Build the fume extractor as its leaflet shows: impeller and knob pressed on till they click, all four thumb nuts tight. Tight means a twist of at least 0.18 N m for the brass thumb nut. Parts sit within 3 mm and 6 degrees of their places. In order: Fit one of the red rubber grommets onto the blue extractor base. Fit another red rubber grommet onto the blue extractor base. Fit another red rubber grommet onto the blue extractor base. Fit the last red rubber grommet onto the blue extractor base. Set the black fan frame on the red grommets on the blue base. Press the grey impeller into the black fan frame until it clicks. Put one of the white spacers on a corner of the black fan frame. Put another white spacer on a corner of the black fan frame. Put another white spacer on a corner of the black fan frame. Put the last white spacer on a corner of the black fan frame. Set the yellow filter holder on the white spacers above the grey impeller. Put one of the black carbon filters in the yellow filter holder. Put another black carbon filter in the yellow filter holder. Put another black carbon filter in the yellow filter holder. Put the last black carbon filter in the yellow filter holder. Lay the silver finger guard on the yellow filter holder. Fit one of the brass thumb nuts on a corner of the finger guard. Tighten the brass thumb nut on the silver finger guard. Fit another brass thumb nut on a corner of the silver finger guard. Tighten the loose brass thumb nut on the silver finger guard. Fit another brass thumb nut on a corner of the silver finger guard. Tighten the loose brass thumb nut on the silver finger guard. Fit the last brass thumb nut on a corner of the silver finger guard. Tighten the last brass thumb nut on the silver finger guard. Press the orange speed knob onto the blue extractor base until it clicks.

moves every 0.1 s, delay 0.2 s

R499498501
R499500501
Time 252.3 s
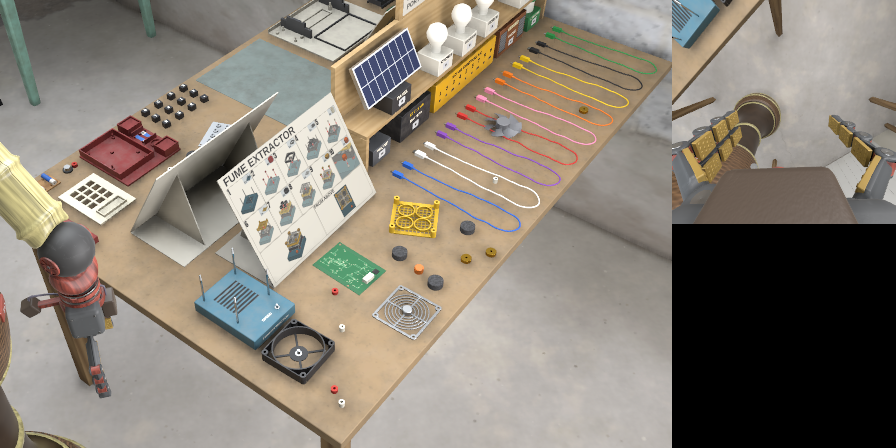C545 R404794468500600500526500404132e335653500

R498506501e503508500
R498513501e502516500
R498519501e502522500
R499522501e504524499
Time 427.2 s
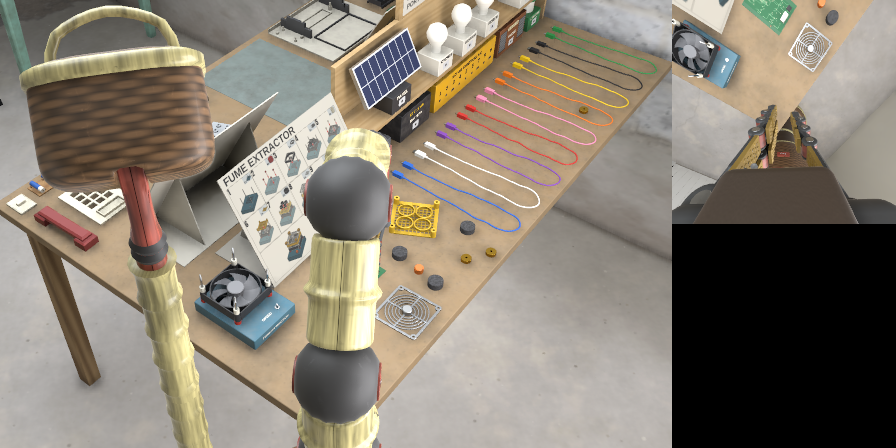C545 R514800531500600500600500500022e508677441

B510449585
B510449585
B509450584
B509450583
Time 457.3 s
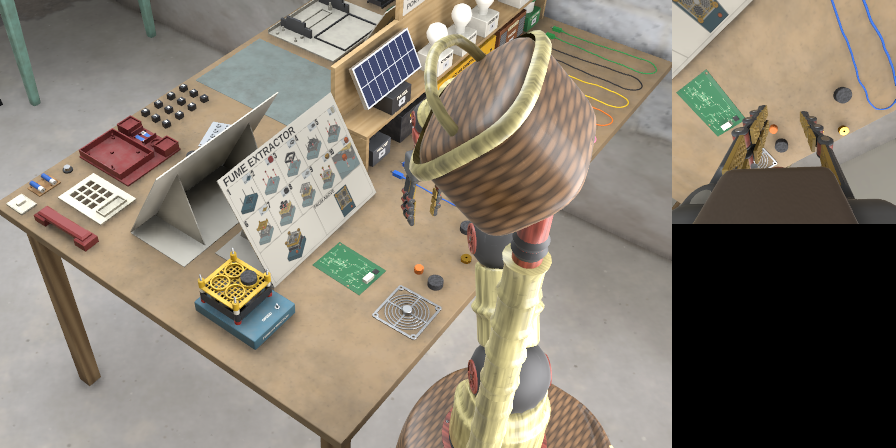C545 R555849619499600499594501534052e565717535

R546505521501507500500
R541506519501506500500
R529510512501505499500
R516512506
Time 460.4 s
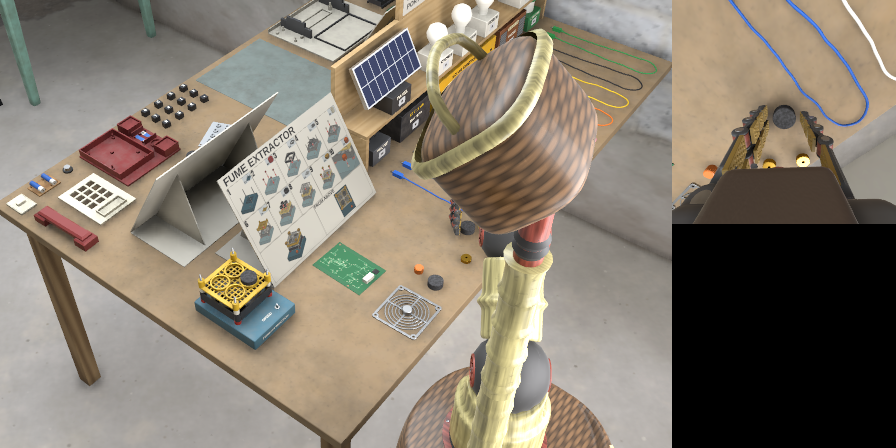C545 R584873633500600500598500519052e580740549

hold
hold
hold
hold
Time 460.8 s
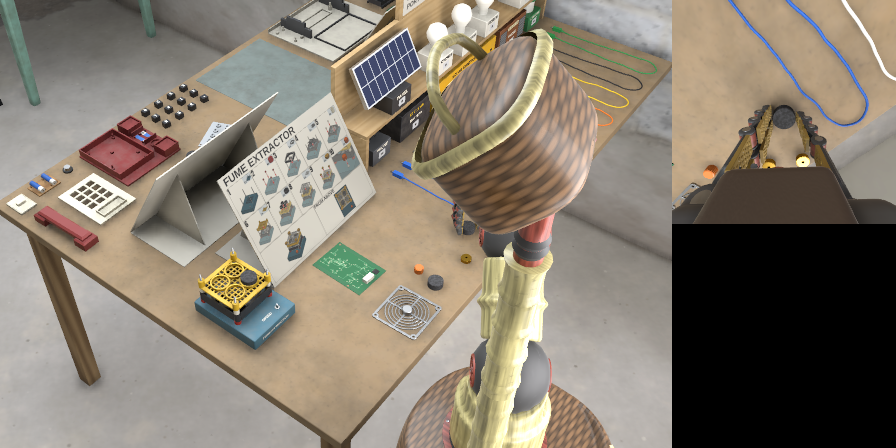C545 R584873633500600500598500519037e580740549

hold
hold
hold
hold
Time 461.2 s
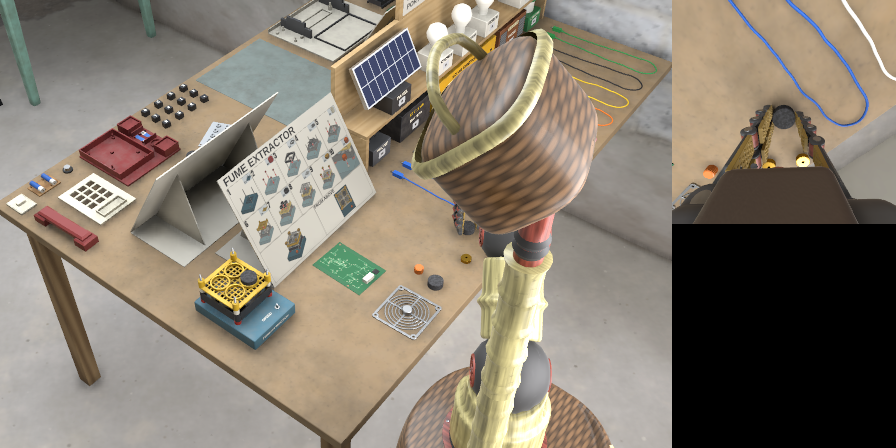C545 R584873633500600500598500519036e580740549

R498489497
R493480495
R481476489
R468480481
R458483478500501500500
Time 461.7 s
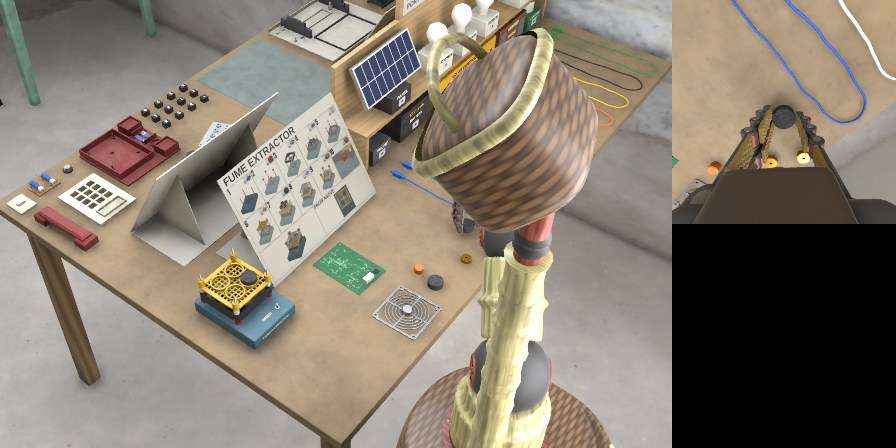C545 R583869632500600500598500519036e579736547

R455485476
R454487474
R454487475
R454487475
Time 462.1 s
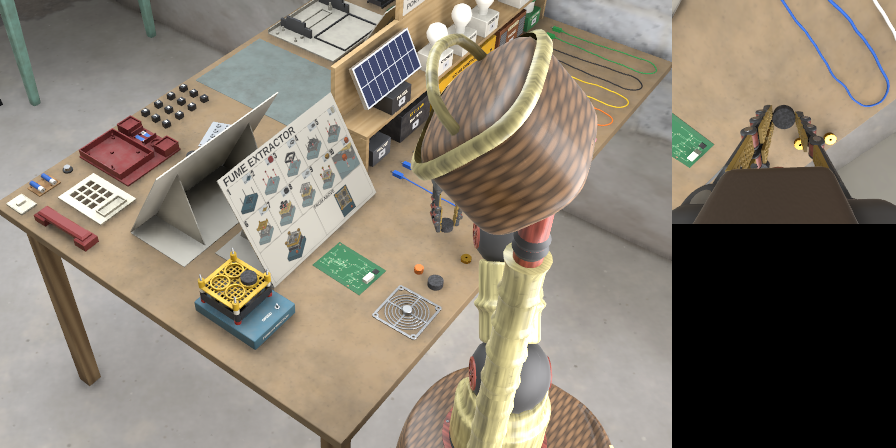C545 R566862624500600501598499518036e570726541

R453487474
R453487474
R454487474499501501500
R454487475
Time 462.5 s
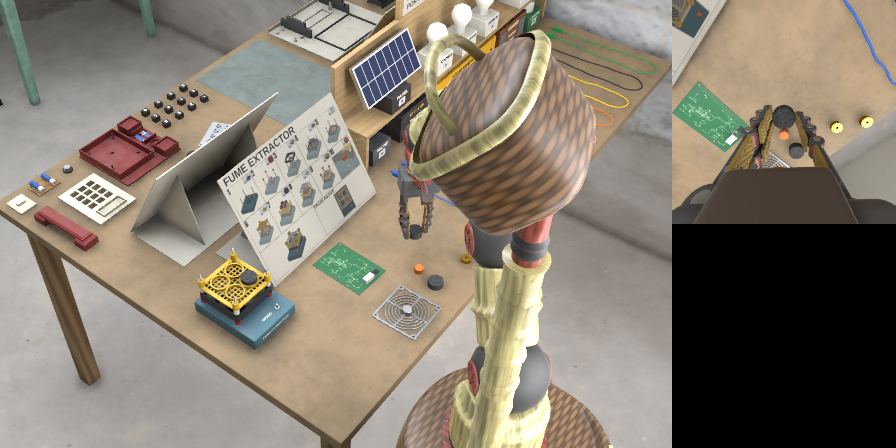C545 R549858614500600501598499518036e559718534

R453487475
R453487475
R454487474
R454487475
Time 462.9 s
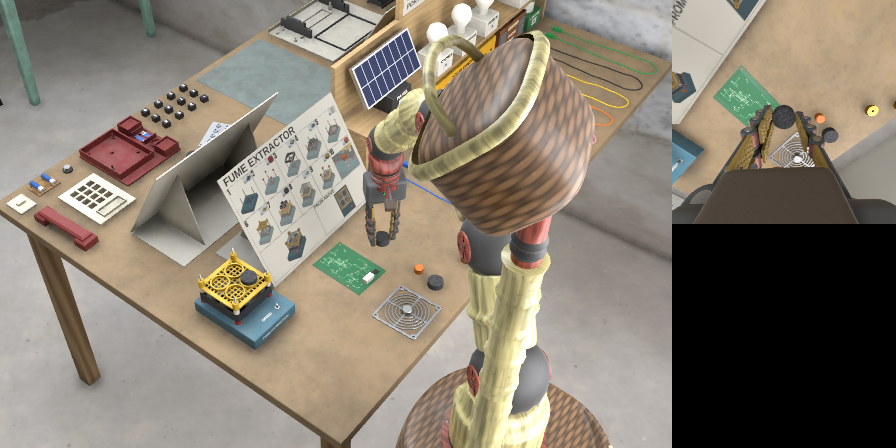C545 R526852602500600500599500517036e549712527

R453487475
R453487475500501500500
R453487475
R453487474
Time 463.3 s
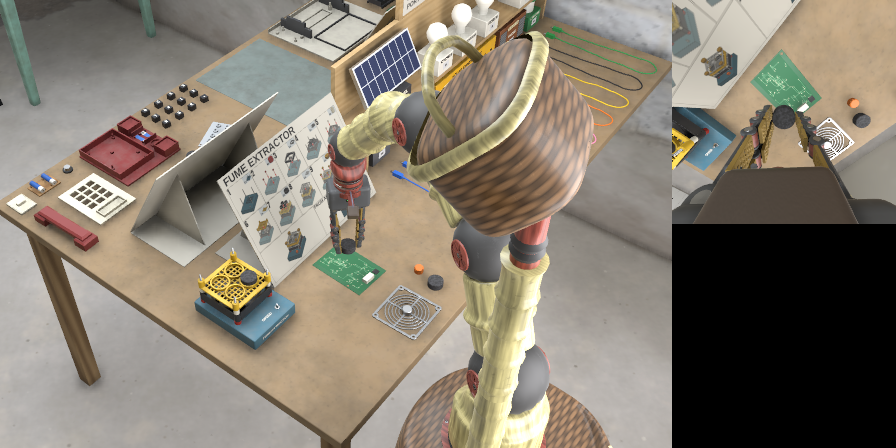C545 R505848591500600500599500517036e540708520

R454487474
R454487475
R454488475
R454488475499501501500
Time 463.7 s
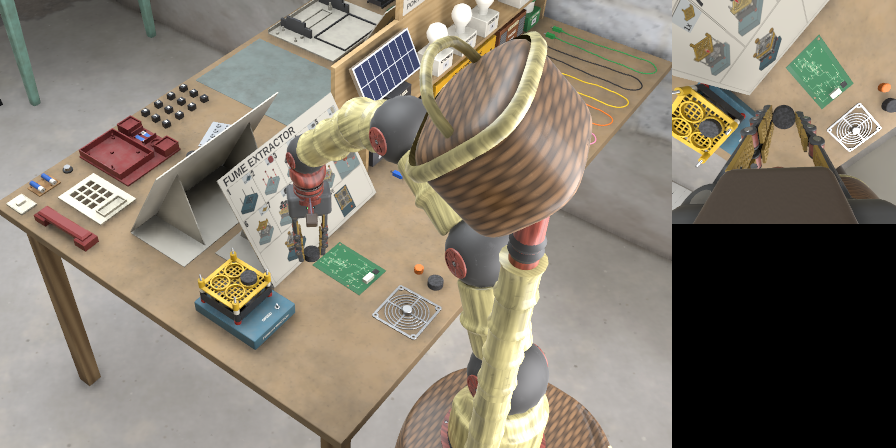C545 R487843582501600501599499516036e530706513

R454488475
R454487475
R455489476
R461495479
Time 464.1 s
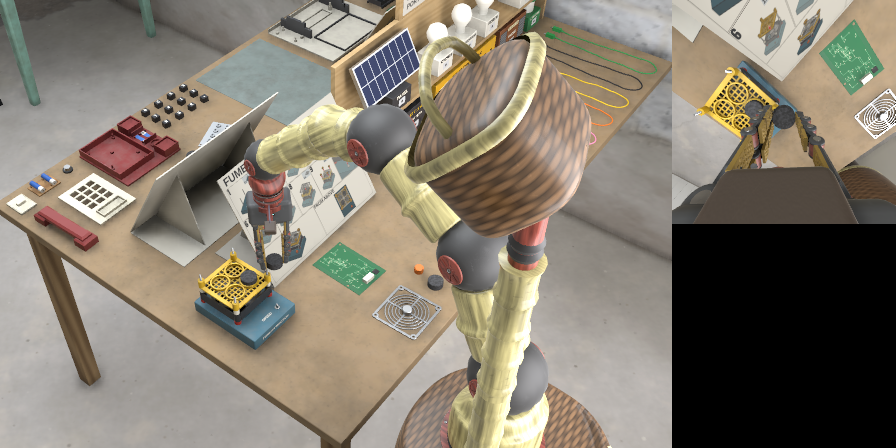C545 R464838569501600500599499515036e521706507

R469502483
R483509490
R494513496
R501509500
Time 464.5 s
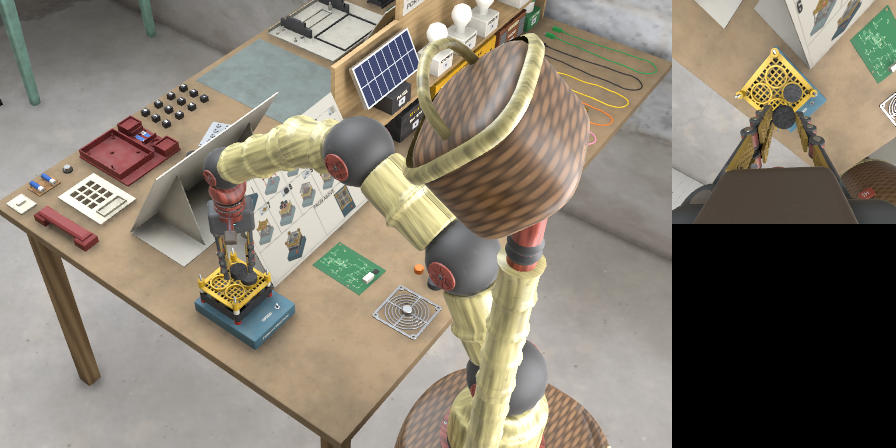C545 R448836561501600500599499515036e513708503

hold
R502498500
hold
hold
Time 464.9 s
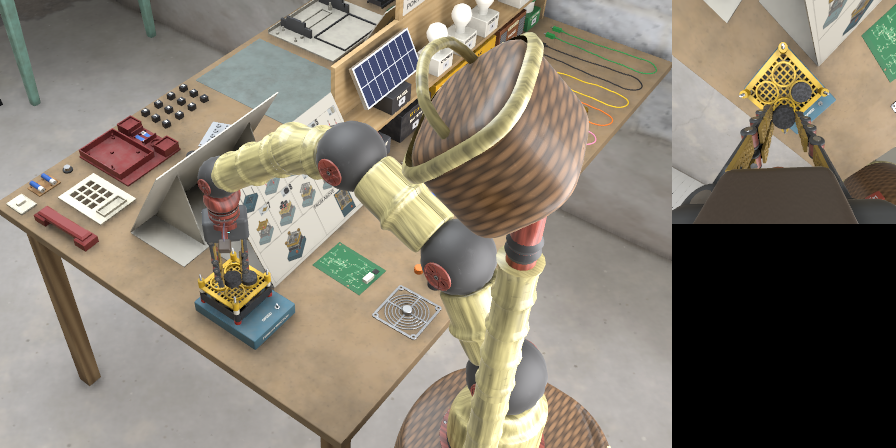C545 R445841559500600500599500515036e511710503

hold
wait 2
R503498500
hold
hold
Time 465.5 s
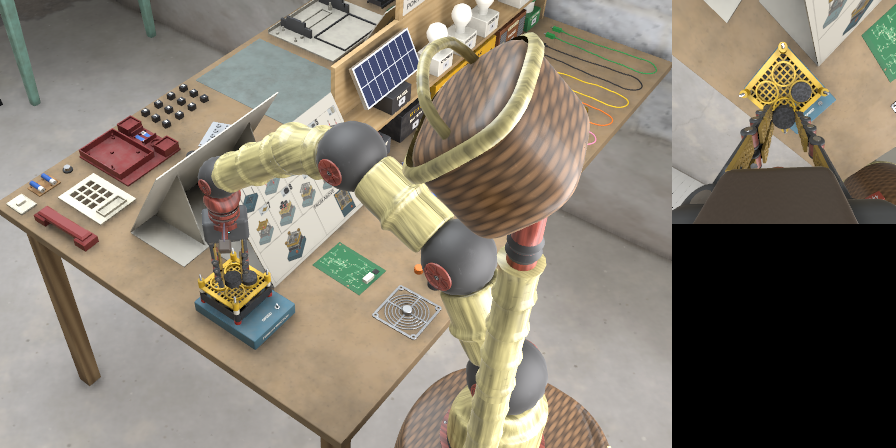C545 R445841559500600500599500515036e511711503

hold
R501505501
R501512501
R501516501
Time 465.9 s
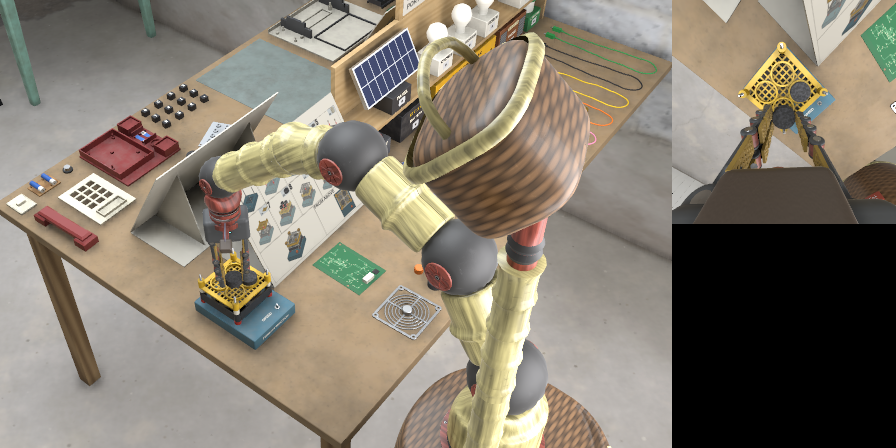C545 R445841559500600500599500515036e511710503

R501514501
R501510500
R501507499
R502505499
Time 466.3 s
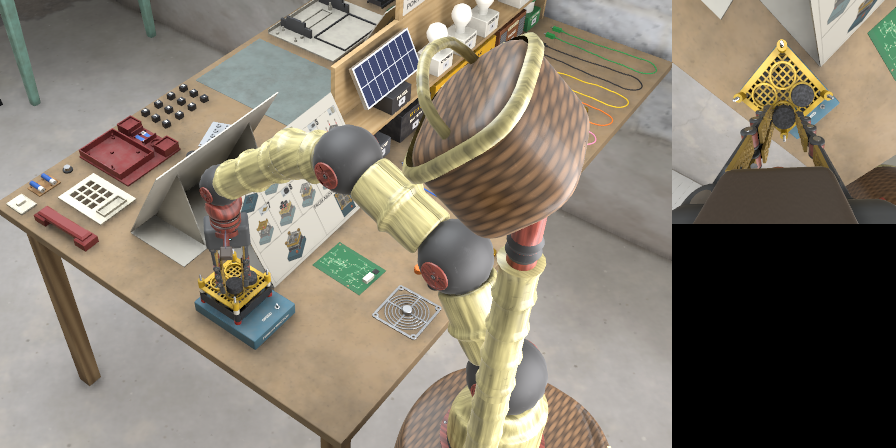C545 R445847560500600500599500515036e509714505

R502504500
R501502500
hold
hold
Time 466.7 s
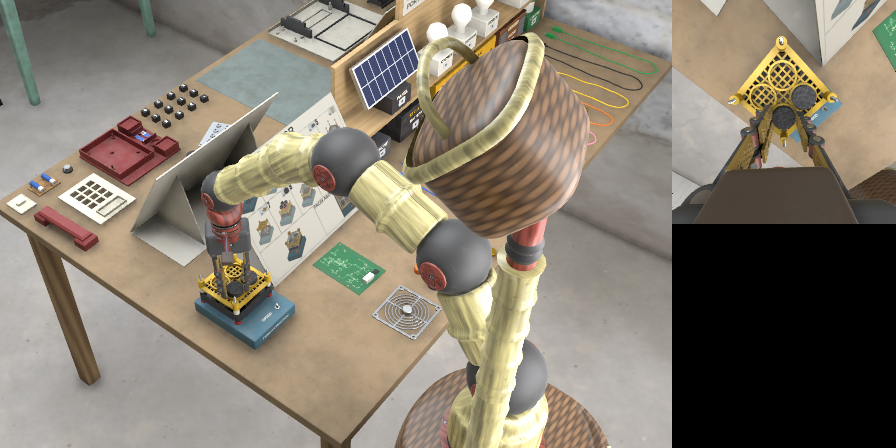C545 R445850560500600500599500515036e508716506

hold
R502498500500500500510
R502498500500500500509
R501498500
hold
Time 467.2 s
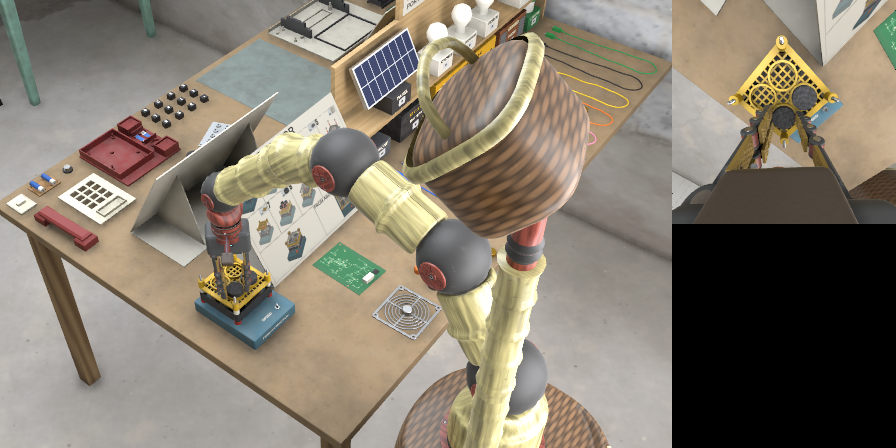C545 R445851560500600500599500515036e508716506

hold
hold
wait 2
R501489500
R502478500500500500507
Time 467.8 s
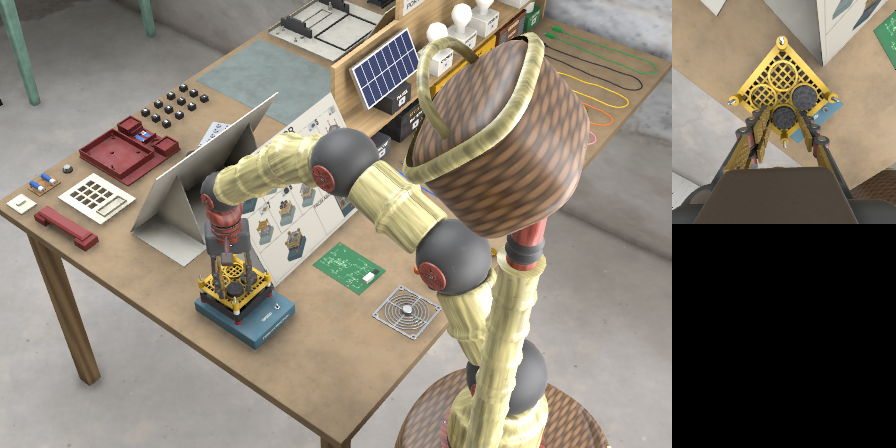C545 R445851560500600500599500515045e508716506

R506468501
R513466502500501500500
R527474506
R542488509500502500500
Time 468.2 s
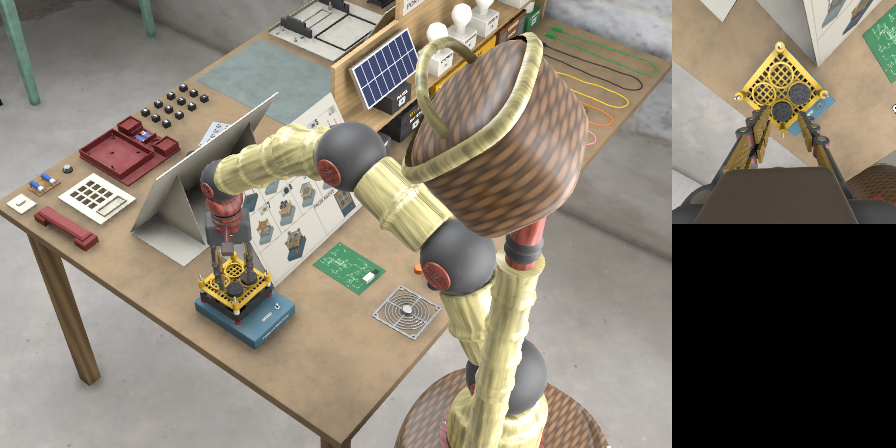C545 R446843560500600500599500515045e511711504

R551497511500503500500
R553500512500503500500
R554502511499503499500
R553503511500503499500
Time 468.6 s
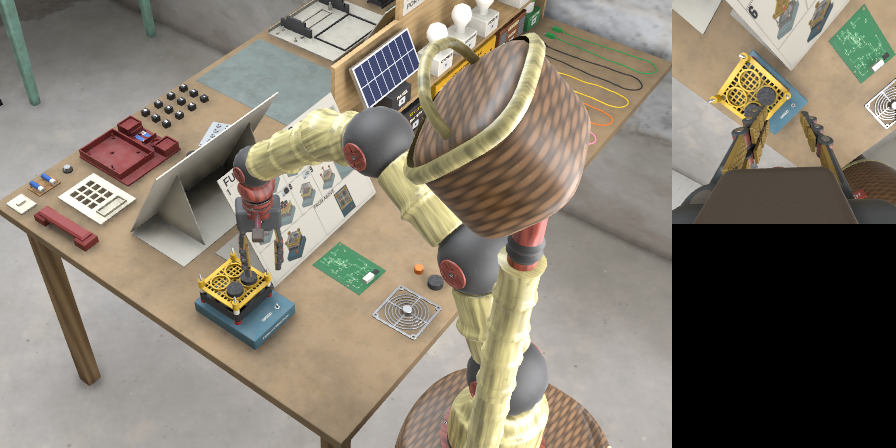C545 R464837564499600500599501511052e521704503

R553505511500503499500
R553505511500503499500
R553507510500503499500
R553508511
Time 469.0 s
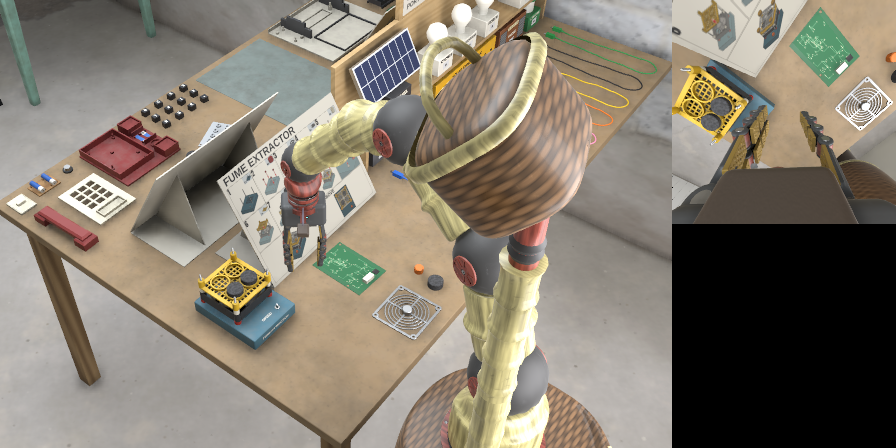C545 R487839570499600500600501507052e532700505

R553509511500502499500
R552509511500503499500
R552509510501503499500
R552508510501503499500
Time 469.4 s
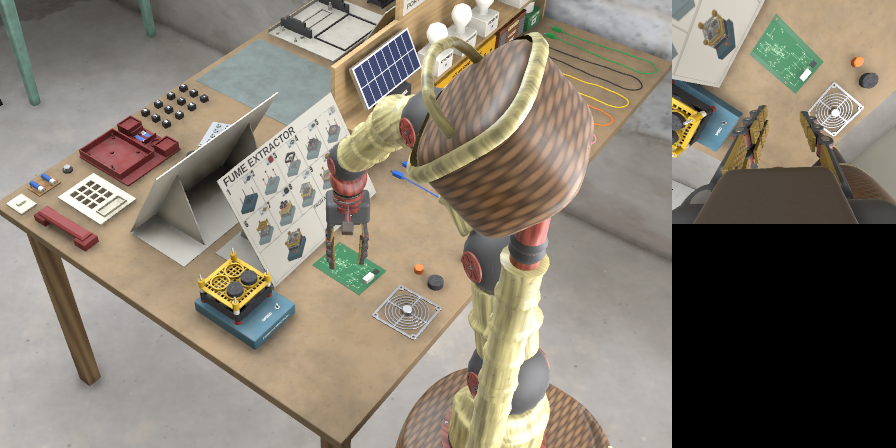C545 R510843575499600499600501503052e542699509

R552509509500503499500
R552509510500503499500
R552509510501503499500
R551509510501502499500
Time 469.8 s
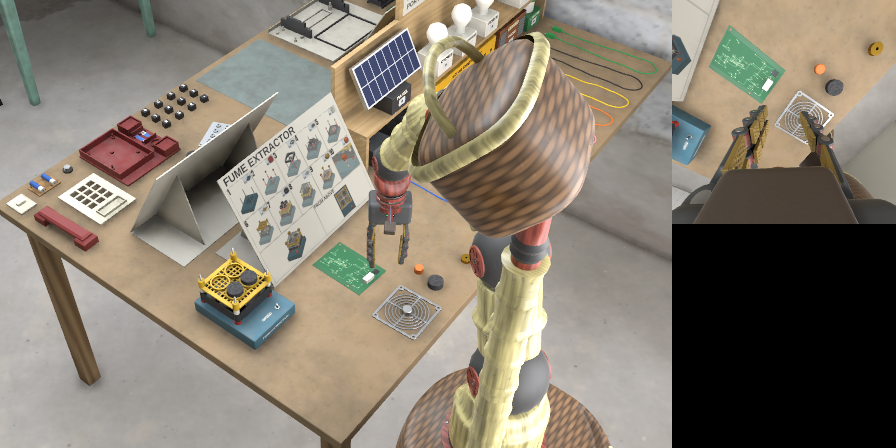C545 R533848580499600499600501499052e553700513

R549509509500502499500
R543509509500502499500
R530511506501502499500
R516513502
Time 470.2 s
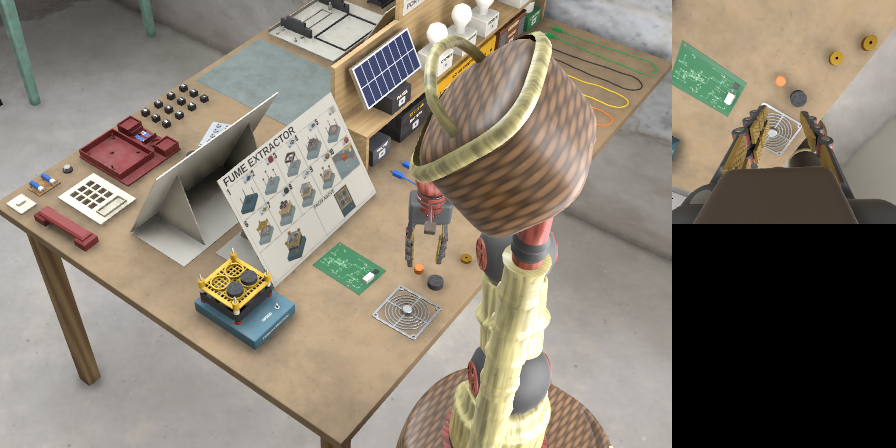C545 R555852585499600499600501495052e563702518

R505509500
hold
hold
hold
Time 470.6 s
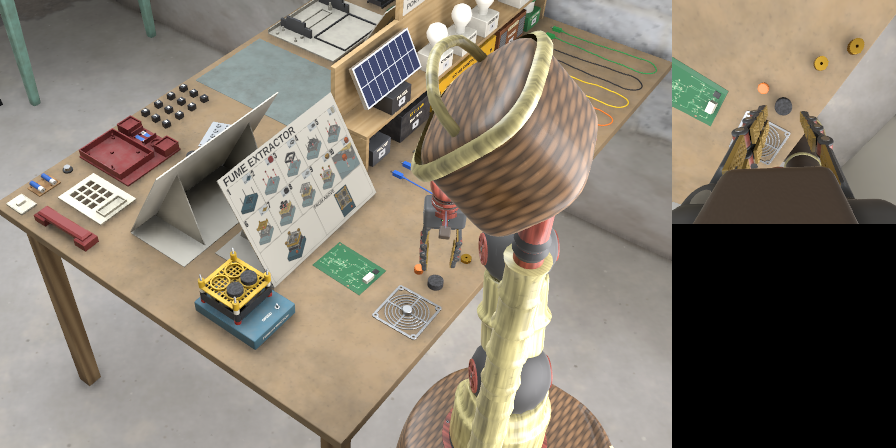C545 R561857587500600500600500494052e567706521

hold
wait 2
R499498498
hold
hold
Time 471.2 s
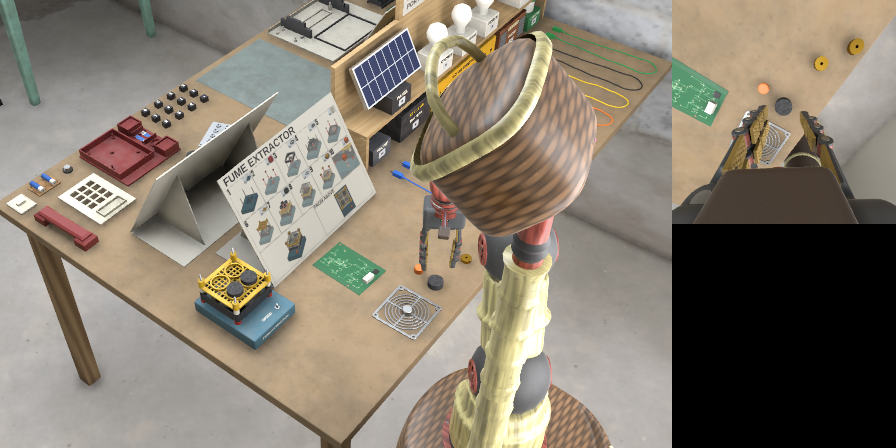C545 R561857587500600500600500494052e567706521

hold
R500505499
R500513499
R500521498
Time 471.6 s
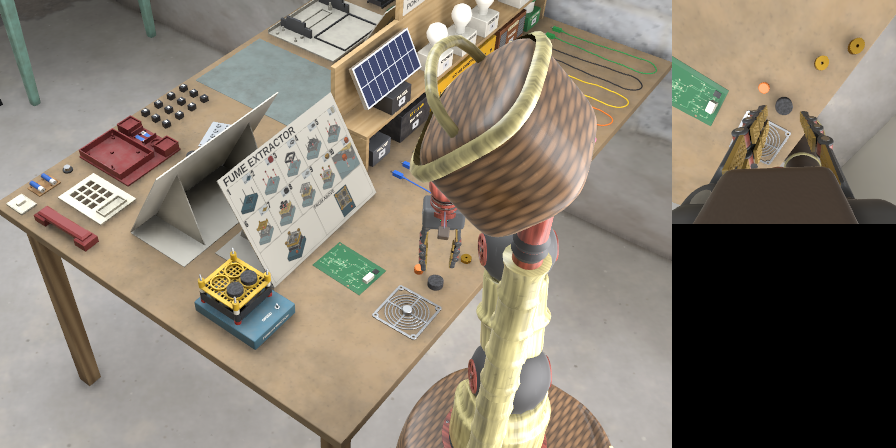C545 R560857586500600500600500494052e567706521

R500524499
R500523499
R500518499
R501512498
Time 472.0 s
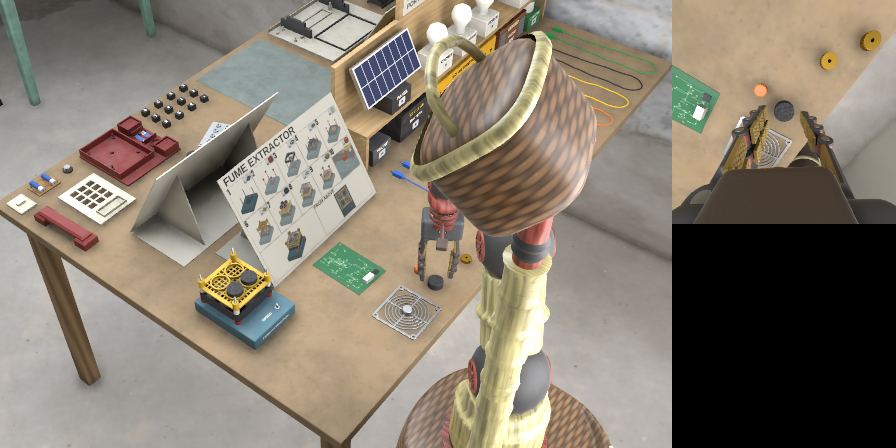C545 R560867586500600500600500494052e566711526

R501506498
R500502499
hold
hold
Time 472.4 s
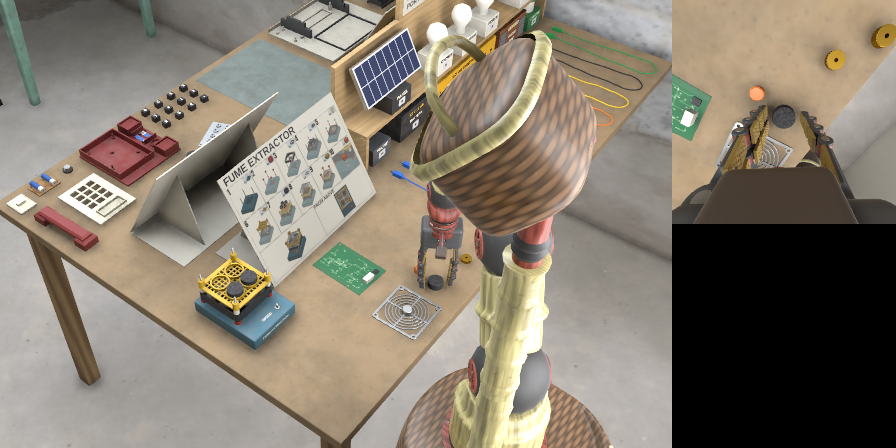C545 R561873586500600500600500494052e566716529

hold
R500498499500500500473
hold
hold
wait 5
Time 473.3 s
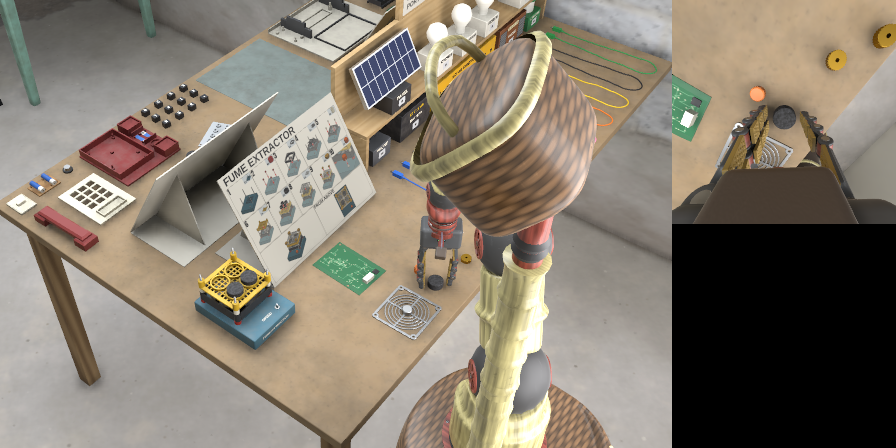C545 R560873587500600500600500494052e566716529

hold
hold
hold
hold
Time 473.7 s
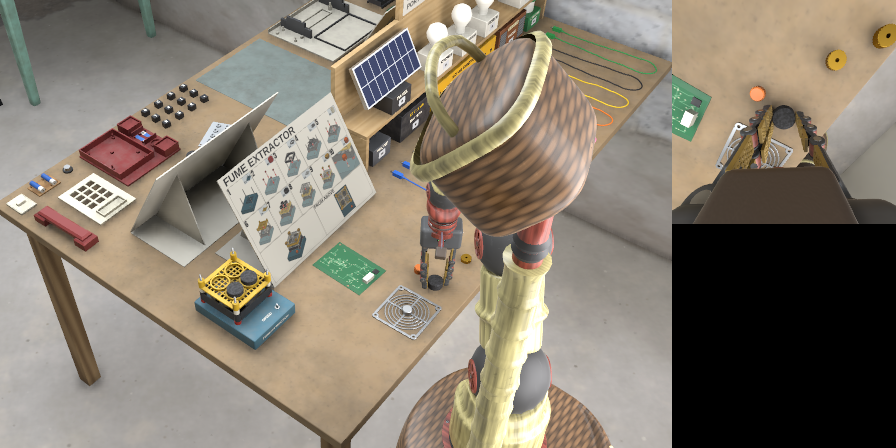C545 R560873587500600500600500494036e566716529

hold
hold
R500489498
R498478498
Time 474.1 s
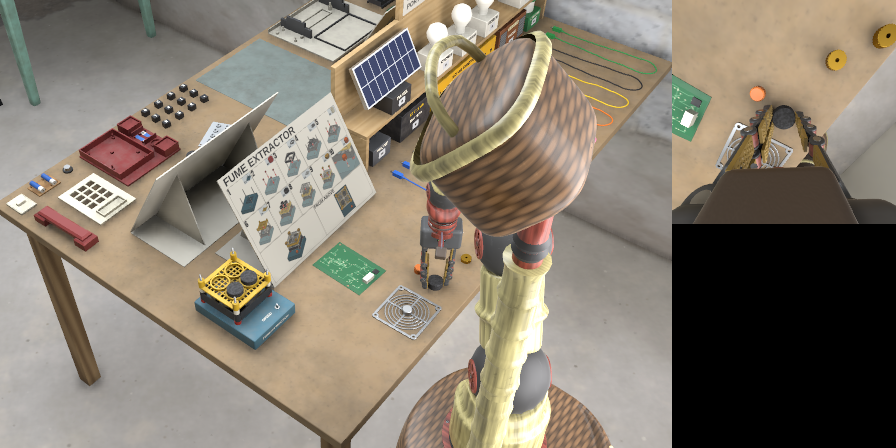C545 R560873587500600500600500494036e566716529

R488470498
R476468496500499500500
R463472496499498500500
R453479496499498500500
